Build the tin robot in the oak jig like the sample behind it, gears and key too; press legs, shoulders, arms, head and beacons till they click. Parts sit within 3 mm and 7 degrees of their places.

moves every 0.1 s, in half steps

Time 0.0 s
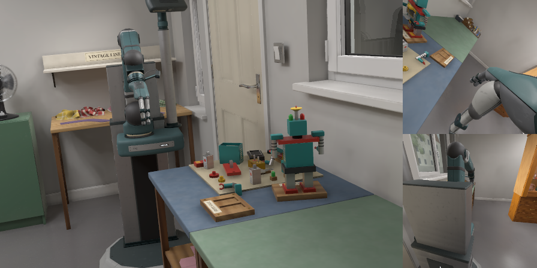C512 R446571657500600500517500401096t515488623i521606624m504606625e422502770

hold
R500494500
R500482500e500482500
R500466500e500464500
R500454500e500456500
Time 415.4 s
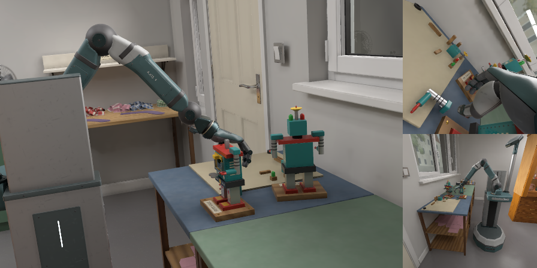C512 R522611618516598487597487520038t515520625i523573626m507574626e425499613

R499520502
hold
R500500500
hold
R500500500500500500500
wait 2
R501498498
hold
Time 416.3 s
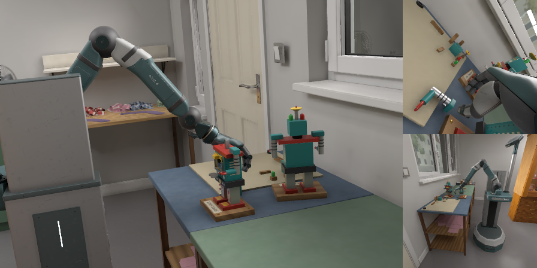C512 R522614618516598487597487521038t515520625i523573626m507574626e427501613

hold
R500500500
hold
R488500497497498498500
R465500491492494497500
R442500483487490494500
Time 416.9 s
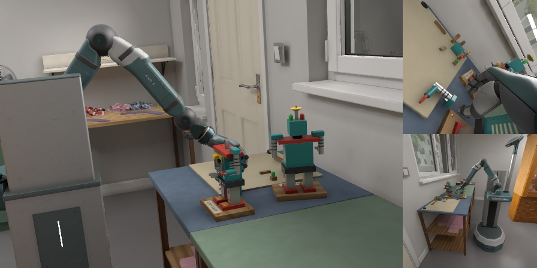C512 R517614616518597484596486524038t515520625i523573626m507574626e425499613

R428502479483488493500
R423504478483486493500
R425502479483488493500
R437502482484490494500
R454502486488492497500
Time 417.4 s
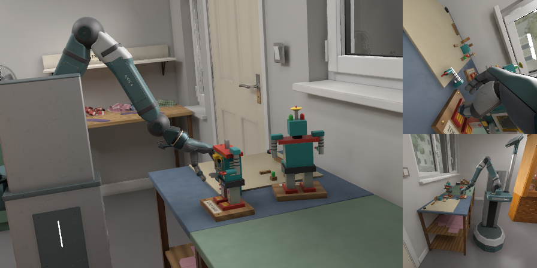C512 R499614611528592472591484537038t515520625i523573626m507574626e415493612

R473502490494496498500
R489500495
hold
hold
B501500500
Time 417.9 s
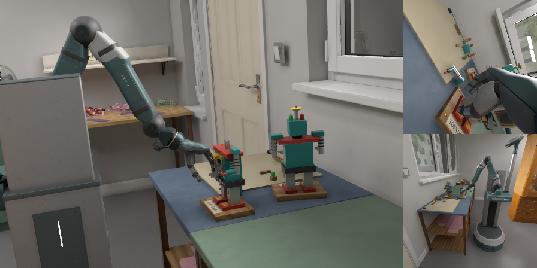C512 R497614610528591470591484538038t515520625i523573626m507574626e414492611

B508500500
B522500501
B538500503
B549500504
B555500505
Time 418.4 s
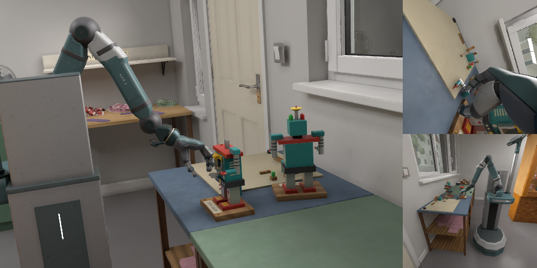C512 R492614628528591471591484539038t515520625i523573626m507574626e410492626

B556500505
B552500505
B542500504
B529500503
R501500496500500500500 B514500501
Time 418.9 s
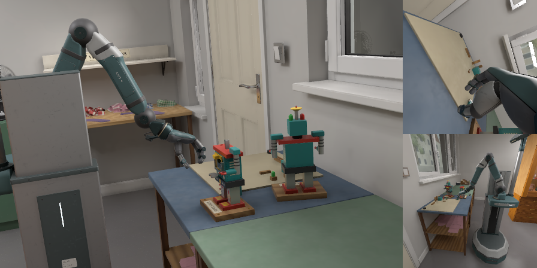C512 R485614651529591471590484540038t515520625i523573626m507574626e402492650

B503500492
B499500475
B499500457
B500500446
R500500500 B500500445
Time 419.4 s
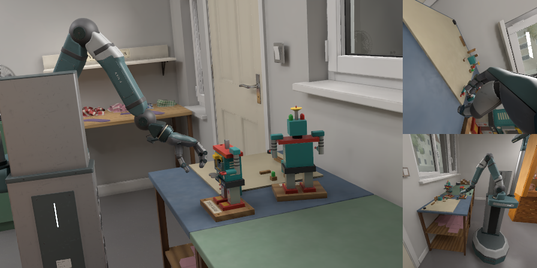C512 R486614635525591467595484528038t515520625i523573626m507574626e403492647

B500500453
B500500468
hold
R499500502
hold
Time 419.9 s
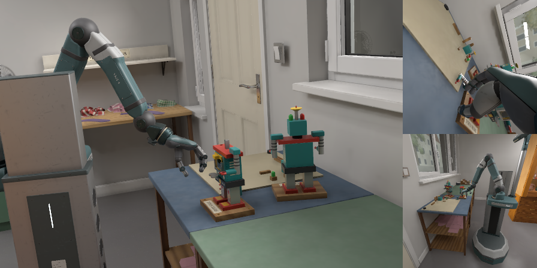C512 R486614626522591466597484520038t515520625i523573626m507574626e404492643

R500500500
hold
hold
R524500495
R550500489
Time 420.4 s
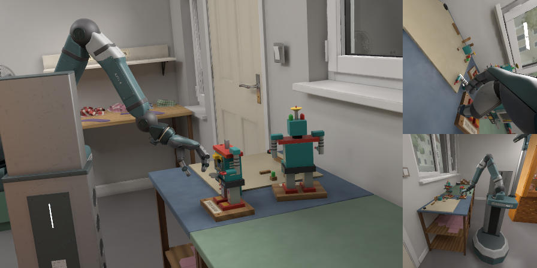C512 R489614625522591466597484521038t515520625i523573626m507574626e405493643

R572502483
R582500480
R584498481
R584498481
R581500482
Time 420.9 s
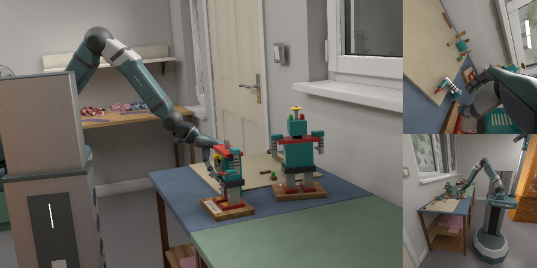C512 R512614620521591465597485520038t515520625i523573626m507574626e416500640

R574500484
R557500487
R538500492
R519498497
hold
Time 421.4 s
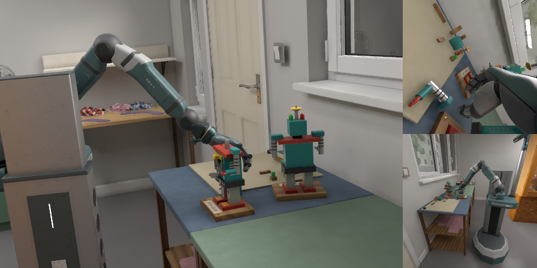C512 R523614618522591465597485520038t515520625i523573626m507574626e423506639

R500500500
R500500500500500500500
hold
hold
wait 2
R486500498506506500500
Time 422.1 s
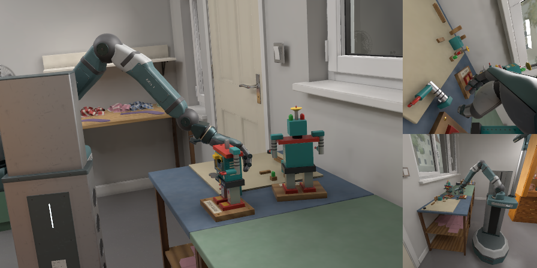C512 R523614618521591466597485520038t515520625i523573626m507574626e423506639

R474498495514512504500
R466496494516516504500
R464500493517518505500
R470500494514514504500
R480500496509510504500
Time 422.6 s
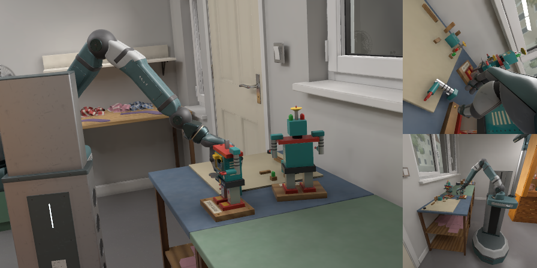C512 R514614617514596476599486504038t515520625i523573626m507574626e419503638

R490500498
R496500498502502501500
hold
hold
B500500505
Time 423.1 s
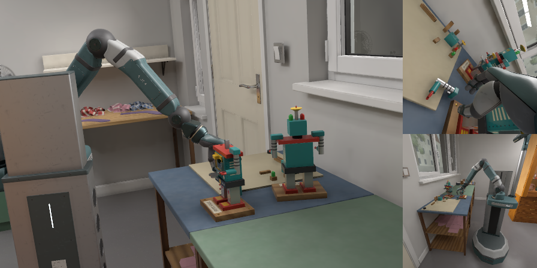C512 R513614617513597477599487502038t515520625i523573626m507574626e418502638

B500500519
R499500502 B500500537
B500500550
R501498503 B500500554
B500500549
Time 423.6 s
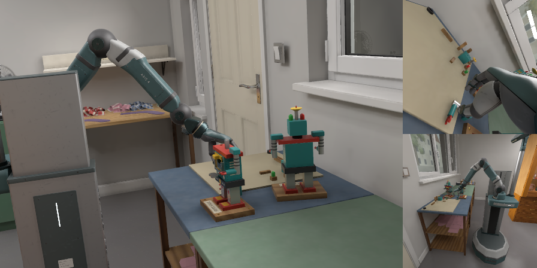C512 R514614640517597480598487518038t515520625i523573626m507574626e418502645

R500500500 B500500536
B499500517
R499500497 B492500503
B478500498
B462500499
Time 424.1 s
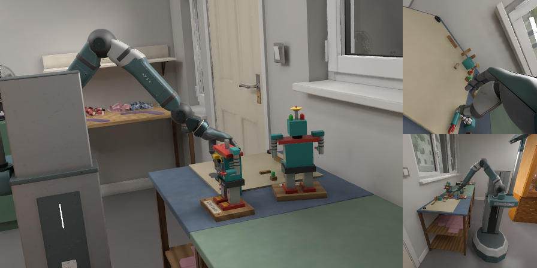C512 R516614641518596480597487522038t515520625i523573626m507574626e418502645

B452500500
B449500500
B453500501
B463500501
B478500501
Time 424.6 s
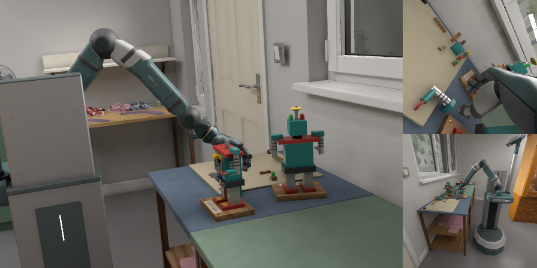C512 R523614618517597481597487522038t515520625i523573626m507574626e425502621

hold
hold
hold
hold
hold
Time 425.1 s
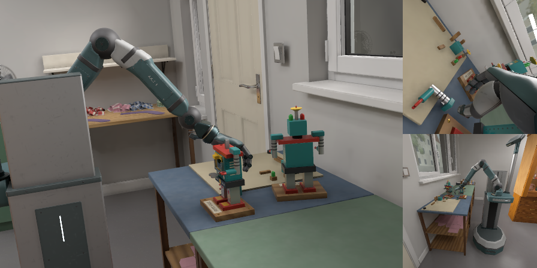C512 R523614618517597481597487523038t515520625i523573626m507574626e426502619

hold
R499500529499494497500
R497500557498488496500
R498500574498484496500
R497500578499484494500
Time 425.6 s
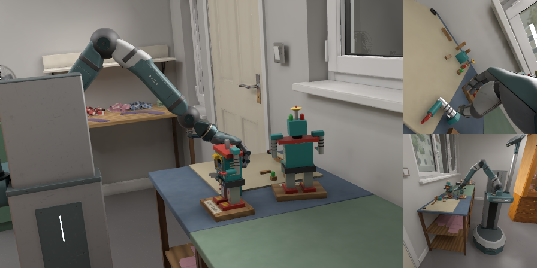C512 R523614630522596481594485532038t515520625i523573626m507574626e425502623

R498500567498486496500
R499500548499490497500
R499500526
R499500512500498500500
hold
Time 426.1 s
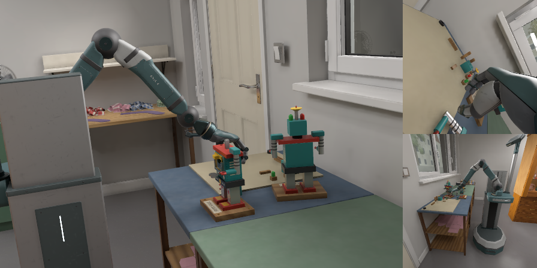C512 R522614638525595482591483538038t515520625i523573626m507574626e425502627

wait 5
R499500502
hold
hold
hold
B504500500
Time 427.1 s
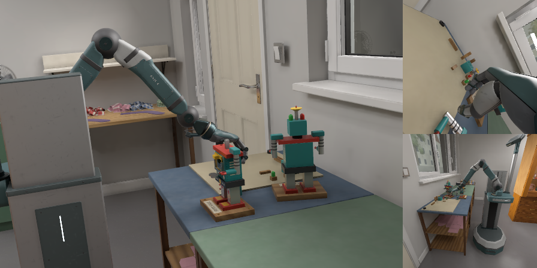C512 R522614639525595482591483538038t515520625i523573626m507574626e425502627

B516500500
B528500500
B530500500
B521500500
B508500496
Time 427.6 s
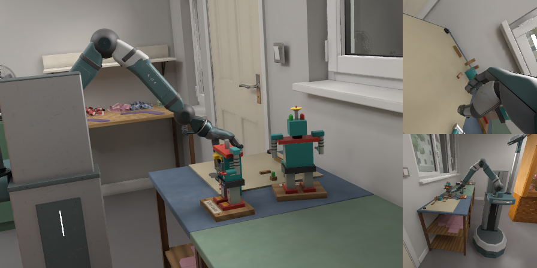C512 R519614650525595482591483538038t515520625i523573626m507574626e422502638

R501500496 B500500483
R499500497 B499500465
B500500450
R500500500 B500500444
B500500448
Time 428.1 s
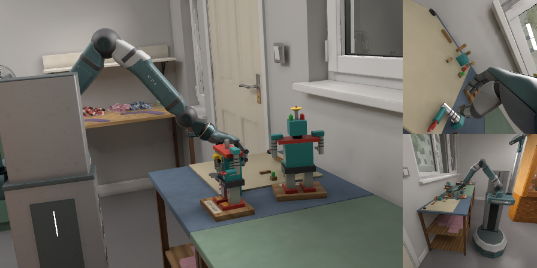C512 R522614629522595479595483525038t515520625i523573626m507574626e424502631

B500500460
B500500478
R499498502
R499500502
hold
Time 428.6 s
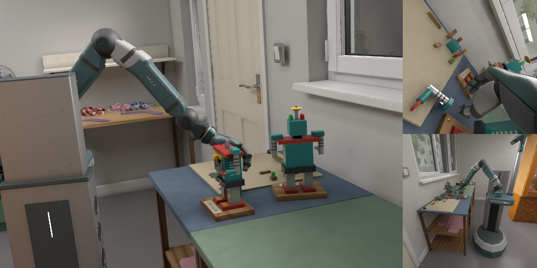C512 R522614618520595477597483517038t515520625i523573626m507574626e425502627

R500500500
hold
hold
R500504500
R500524500497496503500
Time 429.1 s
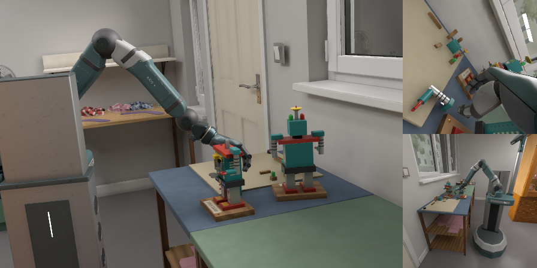C512 R522615618520595477597484518038t515520625i523573626m507574626e425502627

R502546501493492506500
R502556501493492506500
R502552501494494504500
R500540500
R500530500
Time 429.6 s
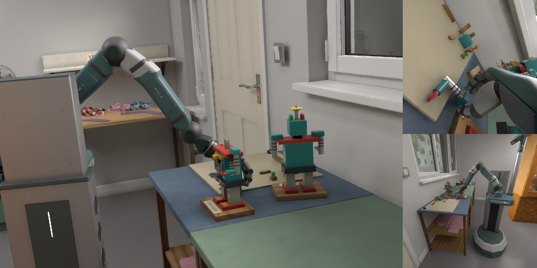C512 R522627618518595473596488524038t515520625i523573626m507574626e433509627

R500516500
hold
hold
Rt500506500i500493500m500494500
hold
Rt500506500i500493500m500494500
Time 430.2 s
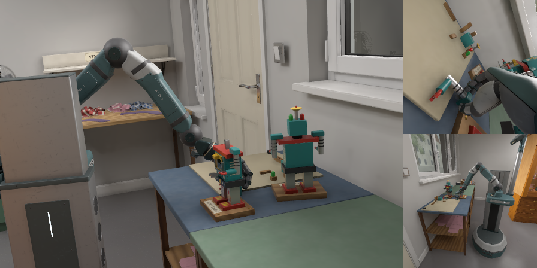C512 R523629618518595473596488523028t515525625i523567626m507568626e434510626

Rt500506500i500493500m500494500
Rt500505500i500493500m500494500
Rt500505500i500493500m500494500
Rt500500499i500498499m500494499
Rt501505499i500495499m500498499
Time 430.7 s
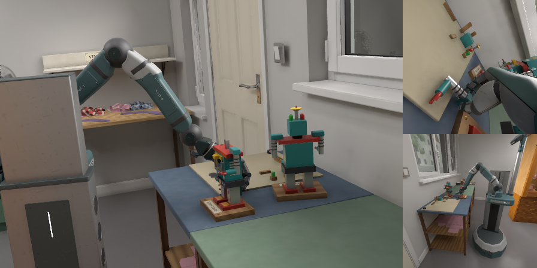C512 R523629618518595473596488523019t515527625i524561626m507561626e434510626

Rt501512497i499493498m500497498
Rt502519495i499491497m499495497
R500496500t502520494m499493497
R500476500i498490496
R500450500t503515496i498491497m500494498
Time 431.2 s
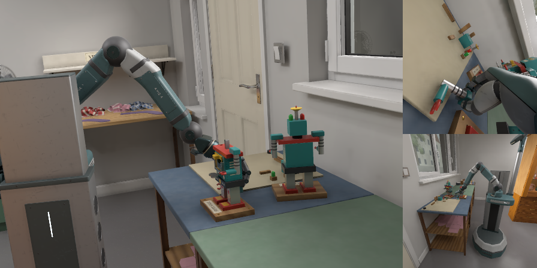C512 R523625618518595473596488523013t513532624i525562626m506558624e433509627

R500424500t504510498i497489497m500499500
R500406500
R500398500
R498396499t504511497
R496396498494496498500
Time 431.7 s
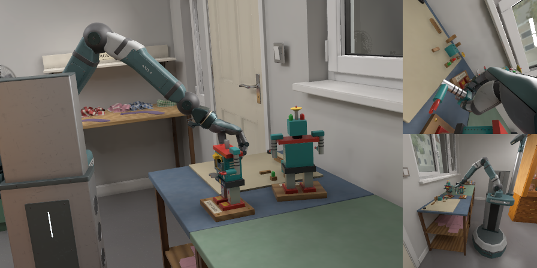C512 R522599618519594473596488524014t514531624i525562627m506558624e419497628

R493402497490490494500
R488420497483486489500
R484442496478484484500
R483460495475482481500
R483472495473482482500
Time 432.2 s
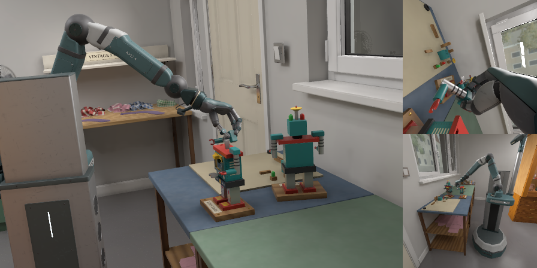C512 R519581616536584460590482540014t514531624i525562627m506558624e405489629

R483476495473484482500
R484476496473486482500t504511497i498488496m501500500
R485476494473486482500
R483478493472488484500
R483478493472488484500
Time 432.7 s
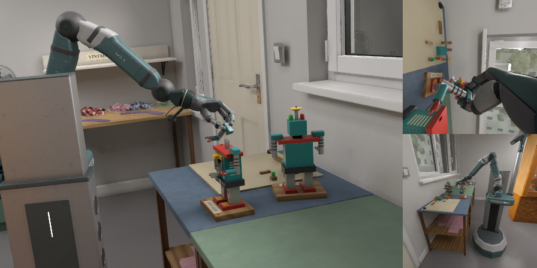C512 R515574614554565446580480557014t514531624i525561626m507559624e398487630

R483476495470490483500
R483478493471490481500
R485478494471492481500
R485478494470492483500t505511497
R485478494468494483500
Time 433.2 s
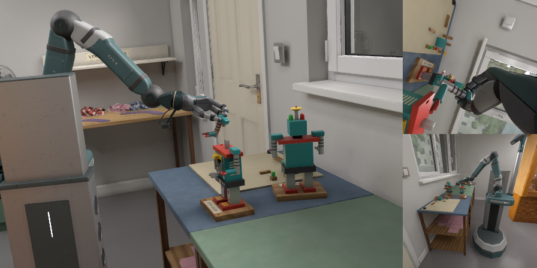C512 R512567613568537437572486568014t514531624i525561626m507559624e394485630

R484478491468496483500
R486478492468496483500
R486478492468498483500
R486480492470498483500m500501501
R486480492470500483500
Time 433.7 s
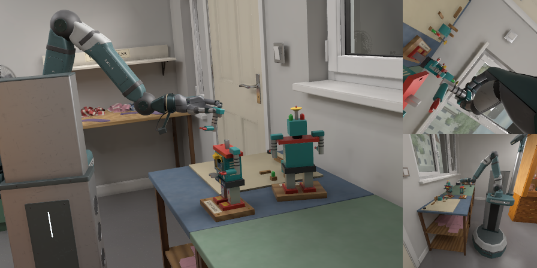C512 R508560611573506432568495573014t515531624i525561626m507559625e394485630

R488482493471502486500
R492486494477502488500
R493490495484502491500
R497494497492502494500
hold
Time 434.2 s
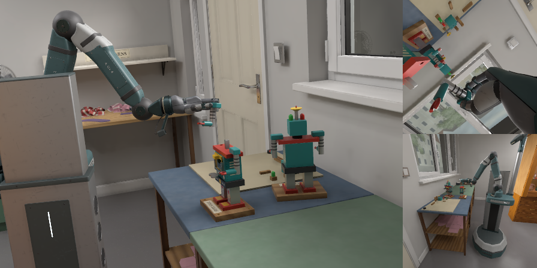C512 R506556609572489432569501573014t515531624i525561626m506559625e396486630

hold
R500498500500500500500 B500500501
Rt505512497 B500500511
R500500500 B500500528
R499500502 B500500545
R499500502 B500500555
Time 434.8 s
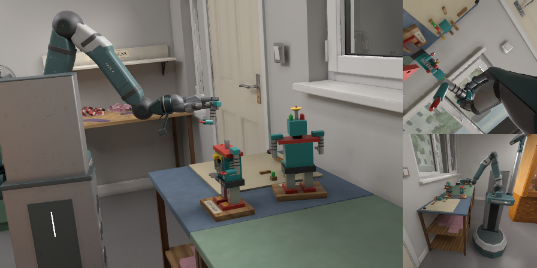C512 R506556620577489438563501578014t515531625i525562627m506559625e395486632

R499500502 B500500557
B500500551
B500500537
B500500517
R501500498 B504500503
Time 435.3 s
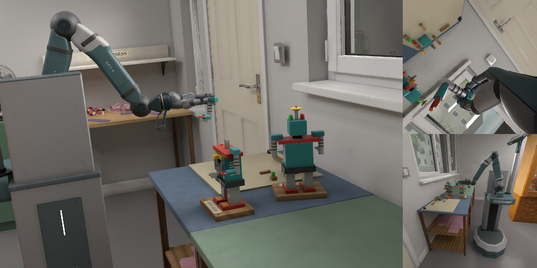C512 R504556641586489451550501587014t515531625i525562627m506559625e392486635

B512500498
B522500499
B532500500
B542500500
B550500500
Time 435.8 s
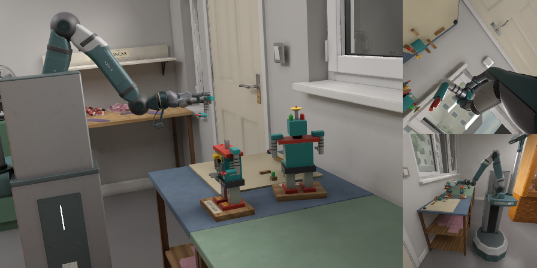C512 R500556653586489450550501587014t515531625i525562627m506559625e388486648

B556500500
B561500501
B564500501
B567500501
B567500500
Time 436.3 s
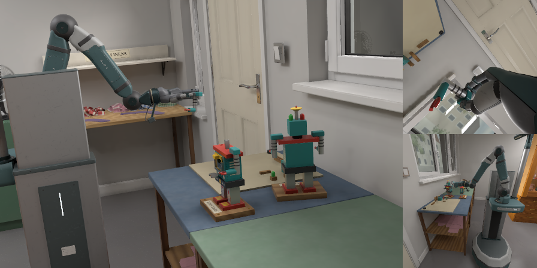C512 R490556686586489451550501587014t515531625i525562627m506559625e378486680

B567500500
B564500500
B560500501
B555500501
B548500501
